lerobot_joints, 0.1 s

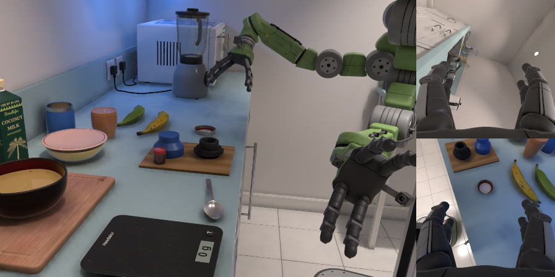R joints -2 13 61 44 87 -127 69, 614 -14 151, 15 66 -74, 99 -14 7, 126, tips 18 -74 147, 18 74 147, -18 74 147, -18 -74 147. L joints 74 -24 67 57 92 22 97, 172 810 194, -6 99 13, -38 -14 92, 126, tips 18 74 147, 18 -74 147, -18 -74 147, -18 74 147. Torso joints 719. Base. Camera 223 1317 437, 31 -89 -34, -94 -34 4
{"right_j1.pos": -1.9, "right_j2.pos": 13.4, "right_j3.pos": 61.0, "right_j4.pos": 44.5, "right_j5.pos": 87.4, "right_j6.pos": -127.5, "right_j7.pos": 69.3, "right_grip.pos": 100, "right_thumb_x.pos": 18.4, "right_thumb_y.pos": -73.8, "right_thumb_z.pos": 146.7, "right_index_x.pos": 18.4, "right_index_y.pos": 73.6, "right_index_z.pos": 146.7, "right_middle_x.pos": -18.4, "right_middle_y.pos": 73.6, "right_middle_z.pos": 146.7, "right_ring_x.pos": -18.4, "right_ring_y.pos": -73.6, "right_ring_z.pos": 146.7, "left_j1.pos": 74.0, "left_j2.pos": -24.4, "left_j3.pos": 67.4, "left_j4.pos": 57.4, "left_j5.pos": 91.5, "left_j6.pos": 22.4, "left_j7.pos": 96.9, "left_grip.pos": 100, "left_thumb_x.pos": 18.4, "left_thumb_y.pos": 74.0, "left_thumb_z.pos": 146.6, "left_index_x.pos": 18.4, "left_index_y.pos": -74.1, "left_index_z.pos": 146.5, "left_middle_x.pos": -18.4, "left_middle_y.pos": -74.1, "left_middle_z.pos": 146.5, "left_ring_x.pos": -18.4, "left_ring_y.pos": 74.0, "left_ring_z.pos": 146.6, "t1.pos": 719.5, "forward.pos": 0.0, "left.pos": 0.0, "turn_left.pos": 0.0}

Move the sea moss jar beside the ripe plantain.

{"right_j1.pos": -2.0, "right_j2.pos": 13.5, "right_j3.pos": 61.0, "right_j4.pos": 44.5, "right_j5.pos": 87.4, "right_j6.pos": -127.4, "right_j7.pos": 69.3, "right_grip.pos": 100, "right_thumb_x.pos": 18.4, "right_thumb_y.pos": -73.8, "right_thumb_z.pos": 146.7, "right_index_x.pos": 18.4, "right_index_y.pos": 73.6, "right_index_z.pos": 146.7, "right_middle_x.pos": -18.4, "right_middle_y.pos": 73.6, "right_middle_z.pos": 146.7, "right_ring_x.pos": -18.4, "right_ring_y.pos": -73.6, "right_ring_z.pos": 146.7, "left_j1.pos": 79.2, "left_j2.pos": -23.9, "left_j3.pos": 63.8, "left_j4.pos": 62.2, "left_j5.pos": 86.9, "left_j6.pos": 2.0, "left_j7.pos": 95.5, "left_grip.pos": 100, "left_thumb_x.pos": 18.4, "left_thumb_y.pos": 74.0, "left_thumb_z.pos": 146.6, "left_index_x.pos": 18.4, "left_index_y.pos": -74.1, "left_index_z.pos": 146.5, "left_middle_x.pos": -18.4, "left_middle_y.pos": -74.1, "left_middle_z.pos": 146.5, "left_ring_x.pos": -18.4, "left_ring_y.pos": 74.1, "left_ring_z.pos": 146.5, "t1.pos": 719.5, "forward.pos": 0.0, "left.pos": 0.0, "turn_left.pos": 0.0}
